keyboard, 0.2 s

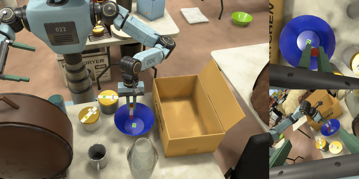R -375 514 592, 91 39 14, -2 39 -92, 110. L -13 795 616, 1 96 -27, -100 -1 -7, 15. Camera 967, 0 74 67, 100 0 0

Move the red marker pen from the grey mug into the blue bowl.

L> d8 f25 w9 i1 q1 x15
